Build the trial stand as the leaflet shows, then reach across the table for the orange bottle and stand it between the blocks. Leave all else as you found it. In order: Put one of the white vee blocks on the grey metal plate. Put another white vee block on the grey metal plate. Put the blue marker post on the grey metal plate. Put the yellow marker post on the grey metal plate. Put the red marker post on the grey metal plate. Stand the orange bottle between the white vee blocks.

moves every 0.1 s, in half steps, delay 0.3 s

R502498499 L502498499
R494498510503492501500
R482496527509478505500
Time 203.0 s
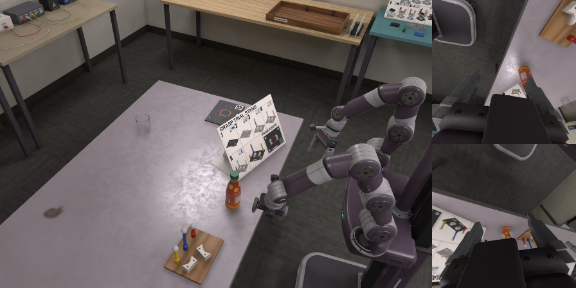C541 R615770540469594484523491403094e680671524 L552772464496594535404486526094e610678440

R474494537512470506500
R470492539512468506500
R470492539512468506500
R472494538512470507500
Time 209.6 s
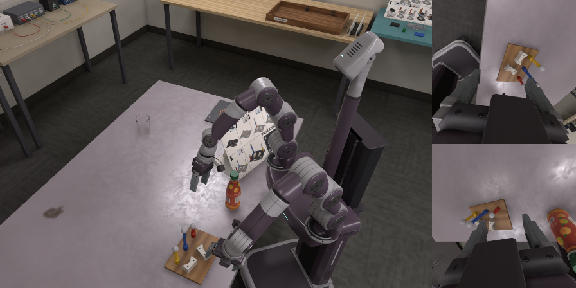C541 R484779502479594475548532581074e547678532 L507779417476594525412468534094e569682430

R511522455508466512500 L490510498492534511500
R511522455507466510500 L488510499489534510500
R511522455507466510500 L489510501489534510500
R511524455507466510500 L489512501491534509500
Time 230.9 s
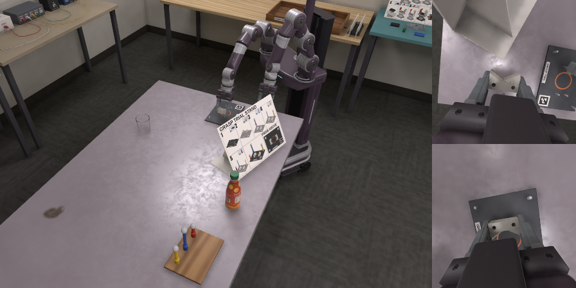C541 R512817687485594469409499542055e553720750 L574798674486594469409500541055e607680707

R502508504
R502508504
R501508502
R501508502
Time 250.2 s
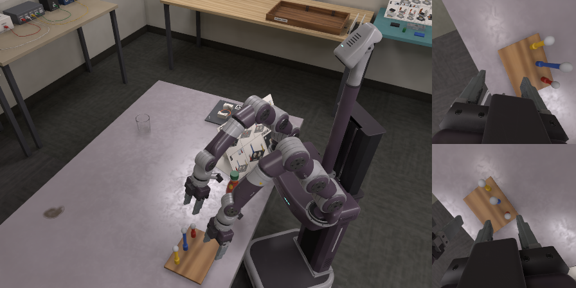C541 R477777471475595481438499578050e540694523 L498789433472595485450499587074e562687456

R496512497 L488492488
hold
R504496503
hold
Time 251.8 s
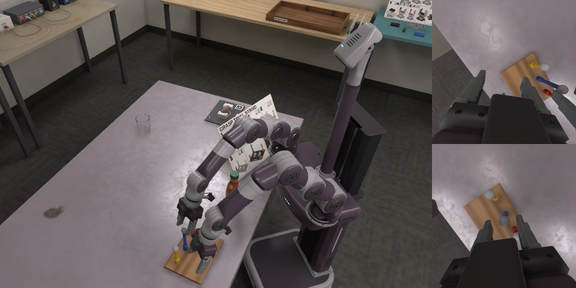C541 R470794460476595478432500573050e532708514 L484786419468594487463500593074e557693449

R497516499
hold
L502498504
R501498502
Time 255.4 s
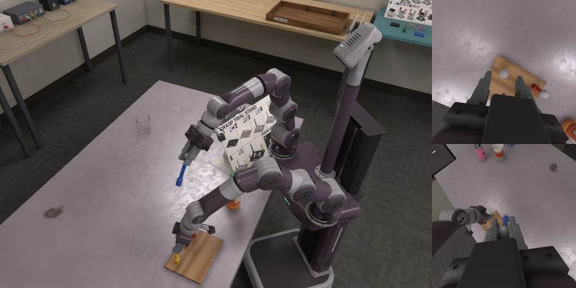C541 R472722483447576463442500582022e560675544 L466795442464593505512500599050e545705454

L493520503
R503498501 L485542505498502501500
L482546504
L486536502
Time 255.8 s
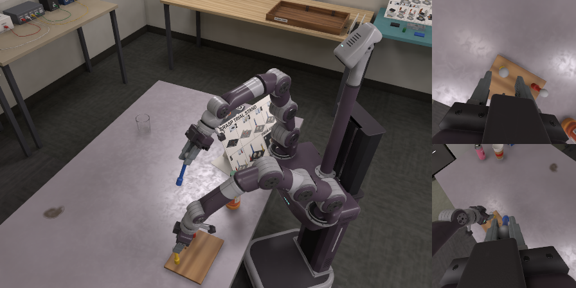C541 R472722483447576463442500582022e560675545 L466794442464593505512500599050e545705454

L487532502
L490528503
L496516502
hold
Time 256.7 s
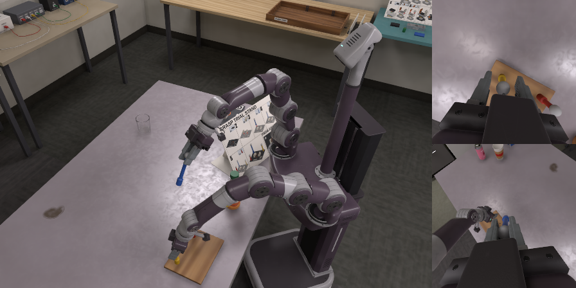C541 R472722483447576463442500582022e561675545 L461808443464593504513501599050e538715454

L503498501500500500460
L502498499500500500460
L502498499500500500477
hold
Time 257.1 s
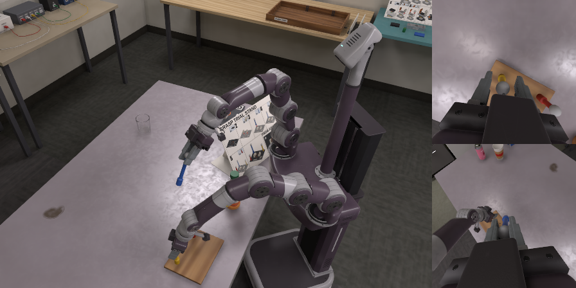C541 R472722483447576463442500582022e561675545 L461808443464593504513500599032e538715454

L501498502
R505506524501504497500 L501490502
R508520567500512491500 L503474501
R511528597498518487500 L503454501
R513530605498520486500 L503438501
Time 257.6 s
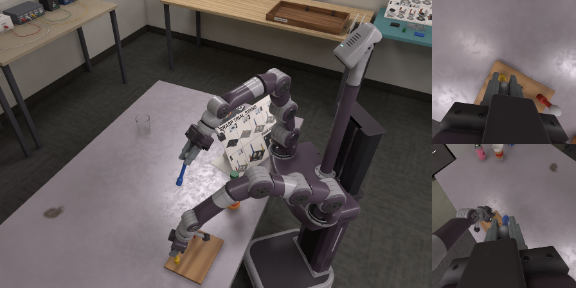C541 R472722483447576463442500582022e561675545 L461808443464593504513500599023e538715454

R513530605500520487500 L507438497500492500500
R511532606500522487500 L514442487500480500500
R511532606500522487500 L522448481500472500500
R510532604500522487500 L525452479499468498500
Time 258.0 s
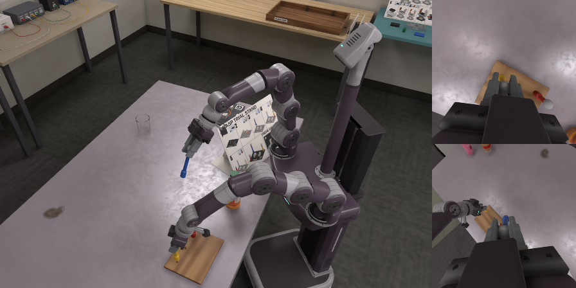C541 R474727501449580467452506588022e565673551 L461799443464593504513500599023e541711454

R511532606501522488500 L525452479499468498500
R511532606501522488500 L525452479500466500500
R512530603501522488500 L521464483500474500500
R513532605503524488500 L512482492500488500500
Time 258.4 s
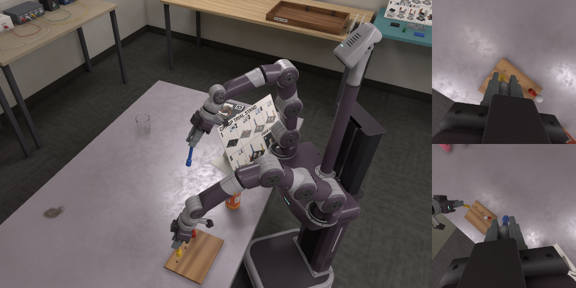C541 R476734524453584473467511594022e570672557 L465788439464593498494500600023e546702455

R510532604504524489500
R510532604502522490500
R511532606502524490500
R511530606502524490500
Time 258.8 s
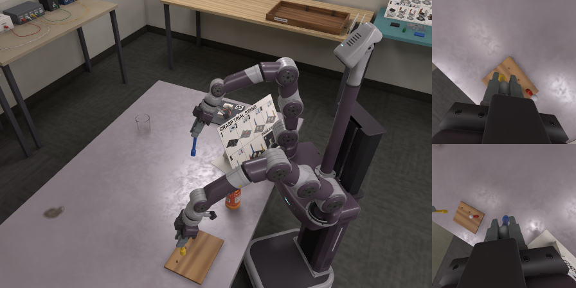C541 R478742547456588481484514598022e571672560 L469780436465593492476500597023e550697456

R511530606503524492500
R510530604505524491500 L502498499
R510530604505524491500
R511530606504524494500
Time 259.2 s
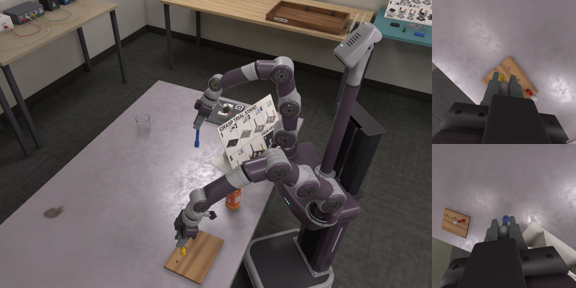C541 R480749570460591488502514599022e567673563 L469780436465593492476500597023e550697456

R511530606504524494500
R512532603504524494500
R511530606505524496500
R511530606506524495500
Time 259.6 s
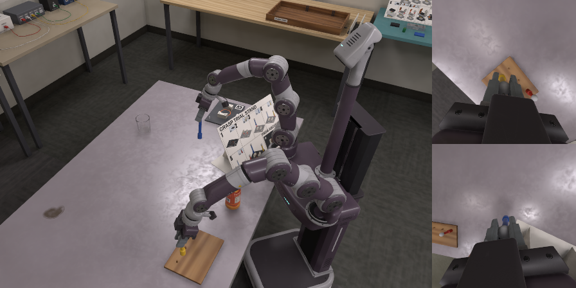C541 R482756592464593495520513597022e562674569 L469780436465593492476500597023e550697456

R510530604506524495500
R510528604505524496500
R511528606505526496500
R512528603505526497500
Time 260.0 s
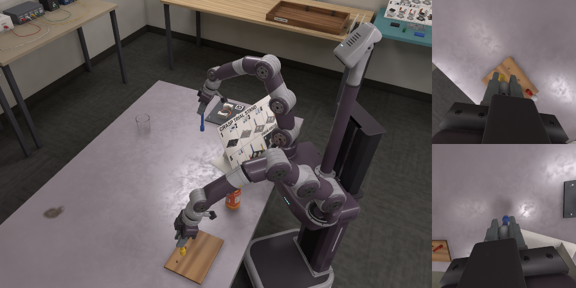C541 R484763615468595503537510592022e555678578 L469780436465593491476500597023e550697456

R512530603508524498500
R511528606508524498500
R510528604506524499500
R510528604506524499500
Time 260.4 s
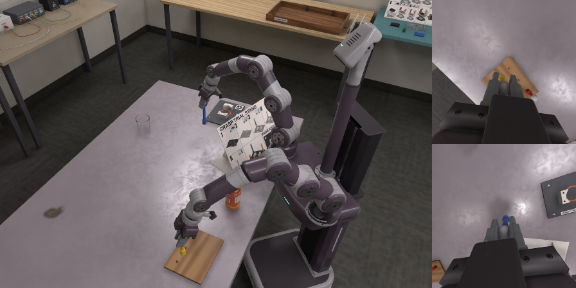C541 R487770638473596510554506584022e549685589 L469780436465593491476500597023e550697456

R511528606506526499500
R511528606508526498500
R510532599509522500500
R509536587508520503500
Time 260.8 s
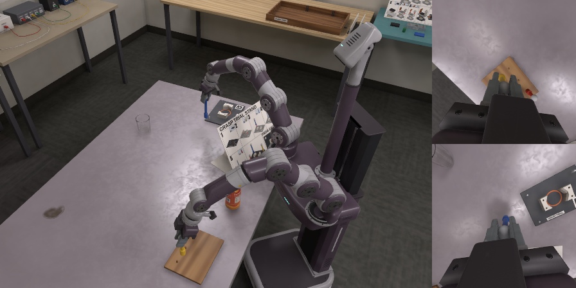C541 R489777661477596518568503573022e544695602 L469780436465593491476500597023e550697456

R507542561507516501500
R504552531
R503544510
R502520499
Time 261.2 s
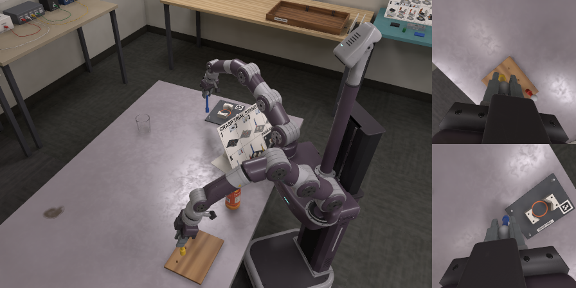C541 R491785682481595525579500561022e541709614 L469780436465593491476500597023e550697456

hold
R504498498
hold
R502498499
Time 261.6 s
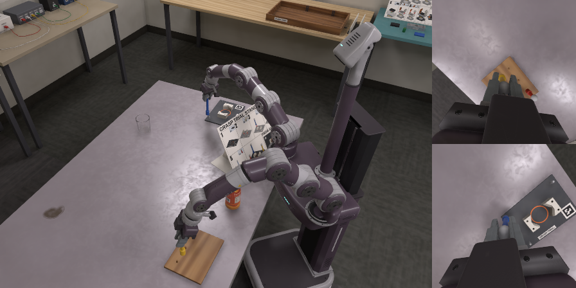C541 R491793686482595527581499558022e539715617 L469780436465593491476500597023e550697456

hold
R500496496 L501500497
hold
hold
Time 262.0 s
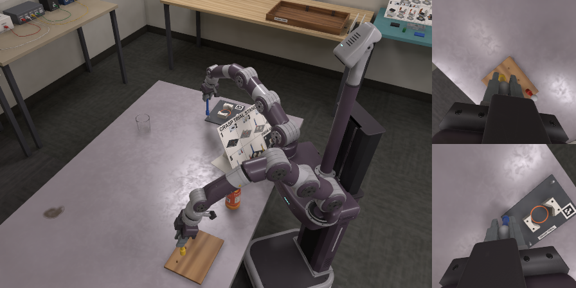C541 R491793686482595527581499558022e539715617 L469780436465593491476500597023e550697456

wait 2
R506500499
R509502500498500501500
R509504500
R512504501
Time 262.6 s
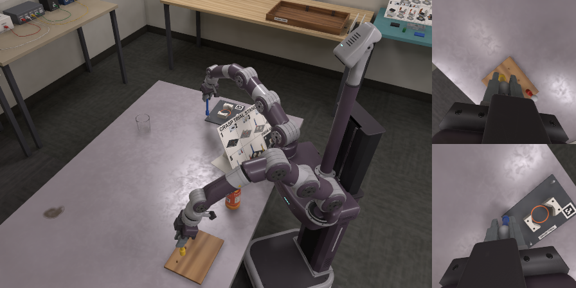C541 R491793686482595527581499558022e539714617 L468781436465593491476500597023e550698456

R512504501501500502500
R509502500
R508504498
R506506499
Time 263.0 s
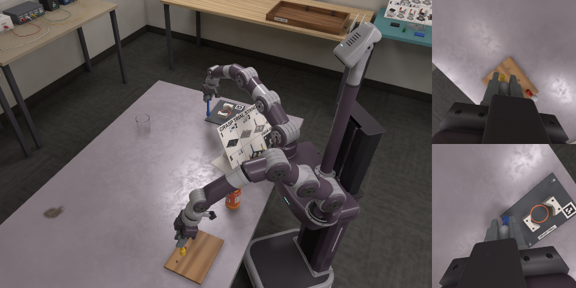C541 R493795686482595526581499558022e540715617 L468781436465593491476500597023e550698456

R504508500
R504508498
R504508498
R502506499
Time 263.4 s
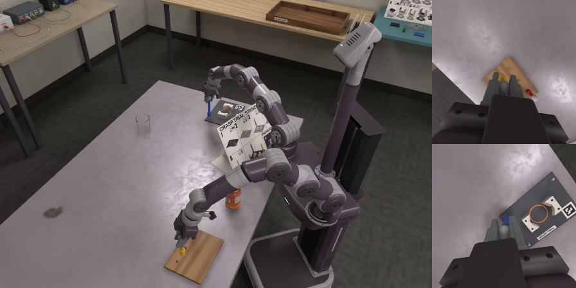C541 R494796686481594527581500558022e541715618 L468781436465593491476500597023e550698456

R502508499
R502508499
R502508499
R502506499
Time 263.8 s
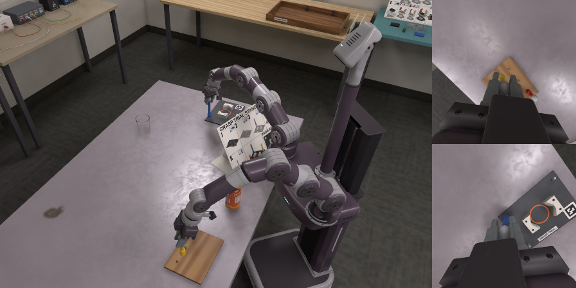C541 R494799687481594527581500558022e541716618 L468781436465593491476500597023e550698456

R504508498
R504508498
hold
hold
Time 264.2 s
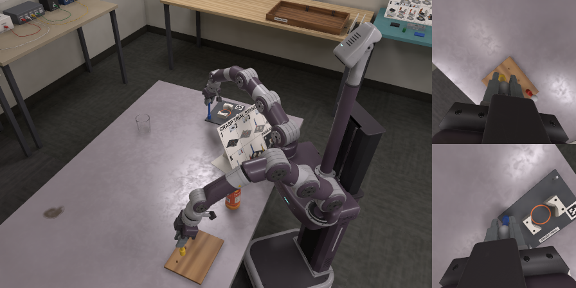C541 R494801687481595527581500558022e540717619 L468781436465593491476500597023e550698456

L502498499
hold
R502498499
hold
hold
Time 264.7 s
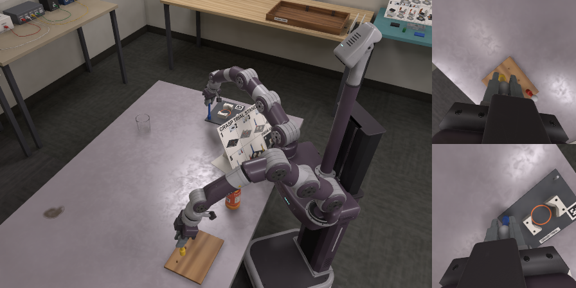C541 R494802687481594527581500558022e540717619 L468781436465593491476500597023e550698456

hold
R502498499501500502527
hold
R502498499500500500500
hold
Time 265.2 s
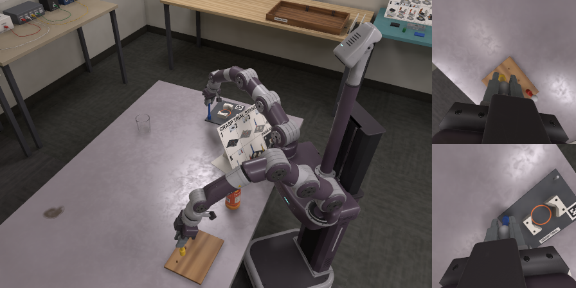C541 R494802687481594527581500558022e540717619 L468781436465593491476500597023e550698456

hold
hold
R504494498
R508472489
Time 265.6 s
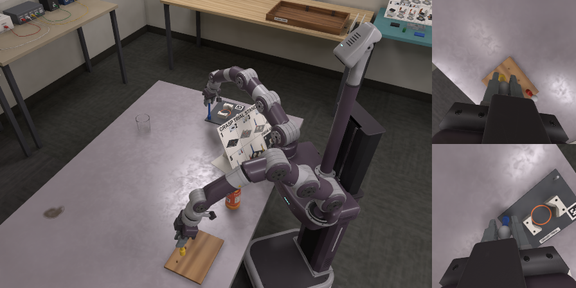C541 R494802687481594527581500558046e540717619 L468781436465593491476500597023e550698456

R514446478498500501500
R511432463497496499500
R505436446499492498500
R493448426498486496500
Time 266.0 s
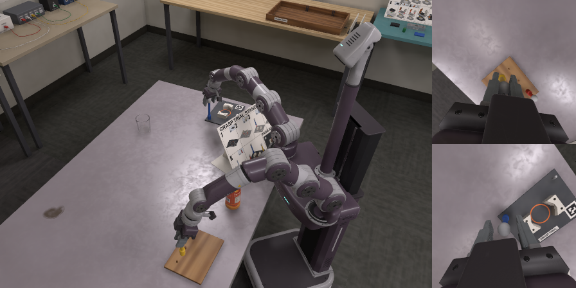C541 R495798685481594527581500558049e541715618 L468781436465593491476500597023e550698456

R482458407497480495500
R476462399496478495500
R476466396496476495500
R477466393496476497500
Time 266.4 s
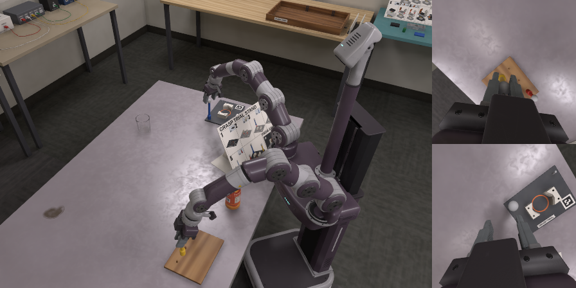C541 R494786672481595525576499564049e543702609 L469781436465593491476500597023e550698456

R478464395496478497500
R478464395496476495500
R478466395496476495500
R478470395496476497500
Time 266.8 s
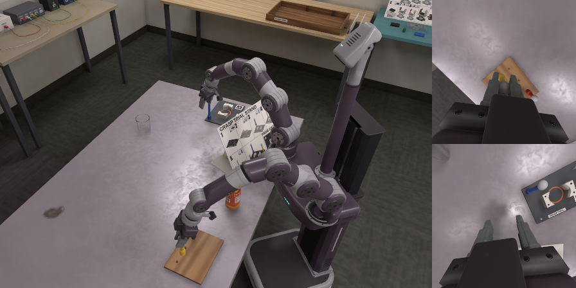C541 R488779650479596520564498577049e544692597 L468781436465593491476500597023e550698456

R481474391496476497500
R485480392496478500500
R487484391496476500500
R489490390496476497500
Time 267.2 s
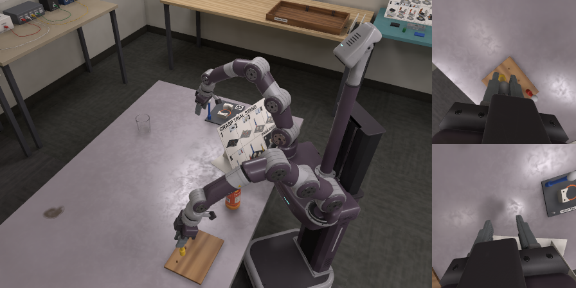C541 R483772627479597515550498587049e546685585 L468781436465593491476500597023e550698456

R492496386496476497500
R493498388496476500500
R493498388496476502500
R495498387498476501500
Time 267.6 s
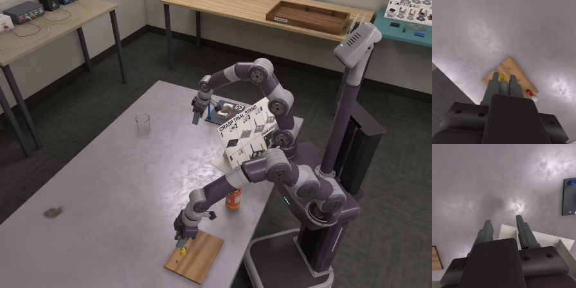C541 R480770603478597510534498594049e549681574 L469781436465593491476500597023e550697456

R495498387497476499500
R493498388496476500500
R492498386496476502500
R495500389496476502500
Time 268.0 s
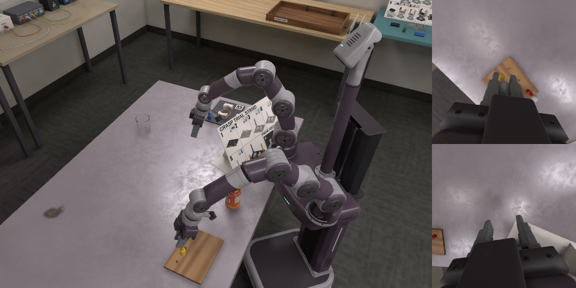C541 R478770579476597505517499599049e551679566 L469781436465593491476500597023e550697456

R498504390496478502500
R500512389496476502500
R503518390496476502500
R505524391497476504500
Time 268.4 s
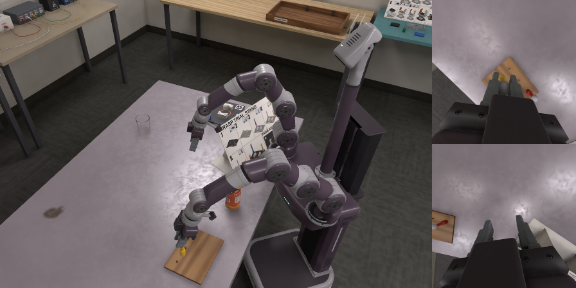C541 R476770555476597500500500600049e551679559 L469781436465593491476500597023e550697456

R509532394495476504500
R512536396495476504500
R515540397497476504500
R514540396497476504500
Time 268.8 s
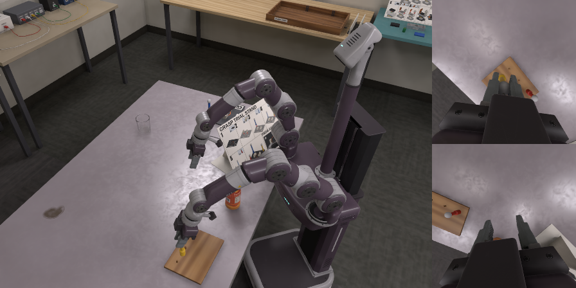C541 R476775531474597495482501598049e548681551 L468781436465593491476500597023e550697456

R514540396497476504500
R515540397497478504500
R514540396496476506500
R514540396496476506500
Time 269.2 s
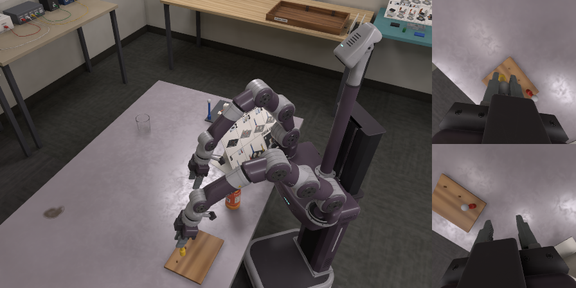C541 R479784509474596489466501594049e544685541 L469781436465593491476500597023e550697456

R513542398496478506500
R505552418497482504500
R495562444497488504500
R492546470
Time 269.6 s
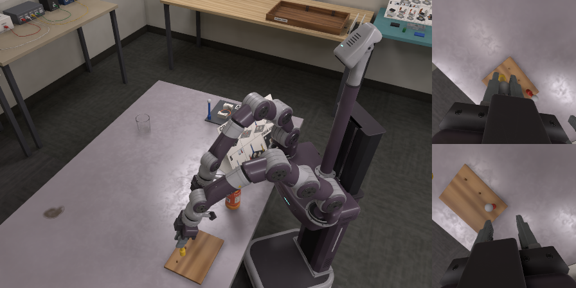C541 R481793487473595484450500587049e541692529 L469781436465593491476500597023e550697456

R497518490498498501500
hold
hold
hold
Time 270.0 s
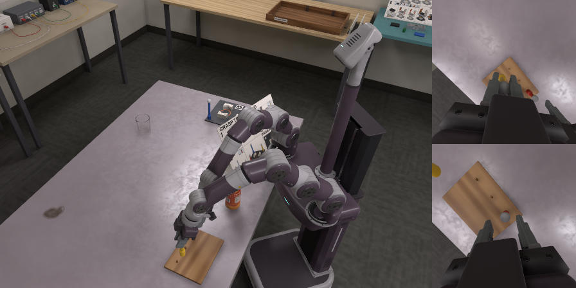C541 R480804476472594482444500583049e537702520 L468781436465593492476500597023e550697456

hold
hold
R501500502
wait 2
R494518501
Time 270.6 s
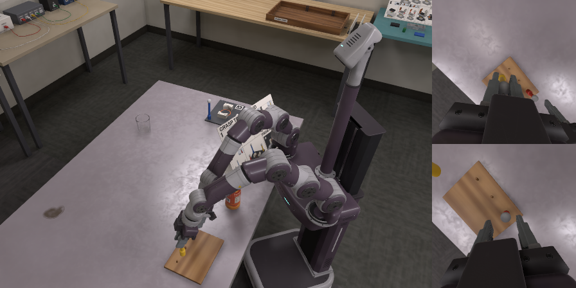C541 R480804476472594481444500583049e537702520 L469781436465593492476500597023e550697456

R486538498499502503500
R486540498
R489532496
R491528495
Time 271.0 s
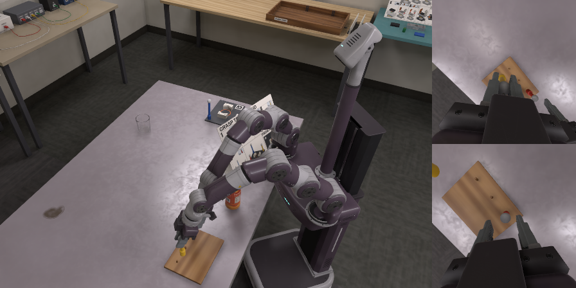C541 R480805476472594481444500583049e536704520 L469781436465593492476500597023e550697456

R494526496
R496516497
hold
hold
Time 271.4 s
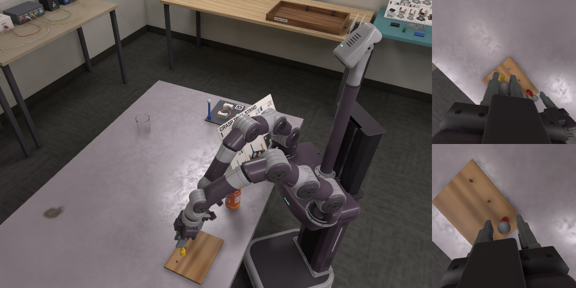C541 R477814475472594482445500584049e532710517 L469781436465593492476500597023e550697456

hold
hold
R501498502500500500460
R501498502500500500460
R501498502500500500465
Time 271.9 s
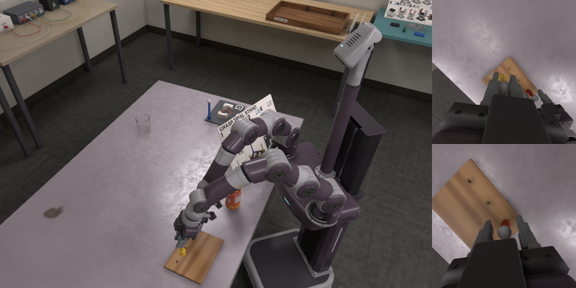C541 R476816475471594481445500584049e531712516 L469781436465593492476500597023e550697456

hold
R503494501
R503480501
R501462502 L507494505
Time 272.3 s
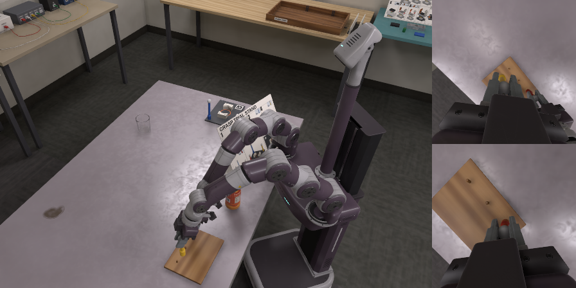C541 R476816475471594482445500583023e531712516 L469781436465593492476500597023e550697456

R502444504 L536476525500506500500
R505434511 L567458548500510500500
R514426529500502500500 L583450558499512498500
R518420547500504500500 L584448559499512498500
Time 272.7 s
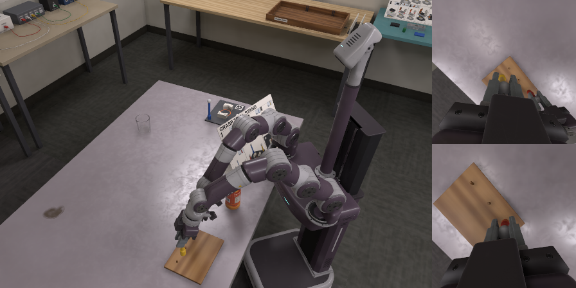C541 R476811475471594481445500583023e532709517 L470780437465593492477500597023e551697456

R519420558501506497500 L581450557501512497500
R520422559501506497500 L581452557501512497500
R521424561502506499500 L581452557501512497500
R521422561502508499500 L581450558501512497500
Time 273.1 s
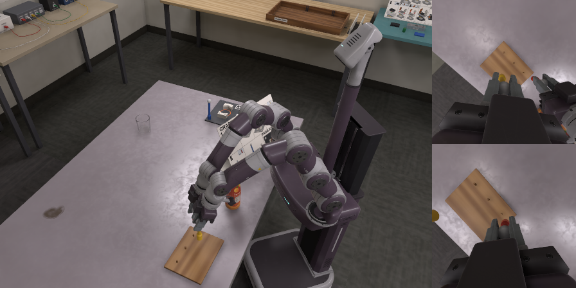C541 R479794482471594481447500585023e538698524 L487769449463593494486501599023e566683462

R522422560502508499500 L581450558501512497500
R522422560502506499500 L582450556501514497500
R521422561502506499500 L582450556502514499500
R521422561502508499500 L576454552502512499500
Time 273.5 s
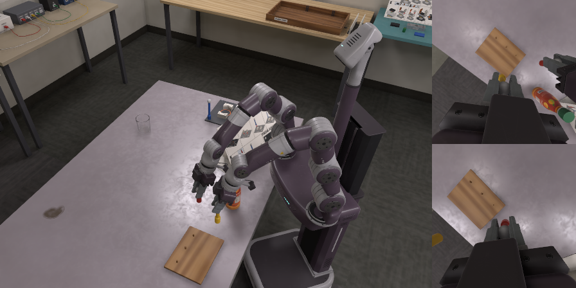C541 R483777495470594483451500587023e548685536 L504759461463593497495501600023e585674467

R521422561502506499500 L547472533
R521422561502506499500 L517490512
R520424559502508499500
R518428556502508499500
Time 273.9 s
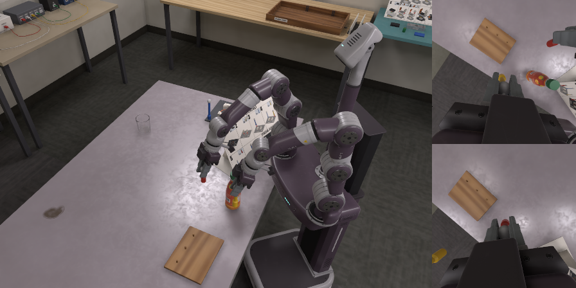C541 R487760508469594484455500589023e559677546 L520749473462593501504501600023e605670470

R512454534
R505482511
R501498502
hold
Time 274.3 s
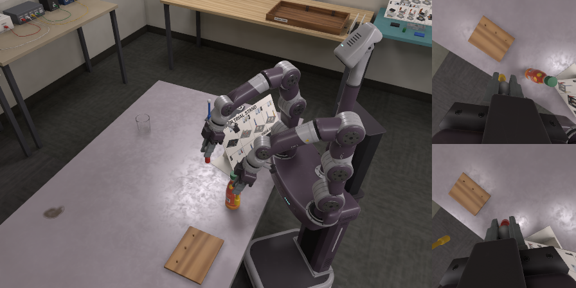C541 R491744520468594486459500591023e571673555 L521749473464593501504500600023e606670470

hold
hold
hold
L501498502
